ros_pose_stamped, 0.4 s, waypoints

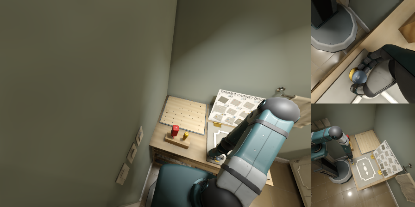R 351 -179 54, 1 -60 -80, -1 80 -60, 36, tips 15 21 125, 24 72 125, 6 72 125. Base. Camera 13 194 967, 60 18 -78, 28 -96 0
pose: {position: {x: 0.3507, y: -0.1789, z: 0.0543}, orientation: {x: -0.009, y: 0.948, z: -0.318, w: 0.004}}
gripper: {position: 0.0363}
thumb: {thumb_x: 0.0152, thumb_y: 0.0209, thumb_z: 0.1247}
index: {index_x: 0.0238, index_y: 0.0722, index_z: 0.1253}
middle: {middle_x: 0.0065, middle_y: 0.0721, middle_z: 0.1251}
base: {forward: 0.0000, left: 0.0000, turn_left: 0.000}

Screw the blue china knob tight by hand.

pose: {position: {x: 0.3483, y: -0.1804, z: 0.0546}, orientation: {x: -0.381, y: 0.868, z: -0.291, w: 0.128}}
gripper: {position: 0.0366}
thumb: {thumb_x: 0.0151, thumb_y: 0.0204, thumb_z: 0.1247}
index: {index_x: 0.0238, index_y: 0.0730, index_z: 0.1254}
middle: {middle_x: 0.0066, middle_y: 0.0730, middle_z: 0.1252}
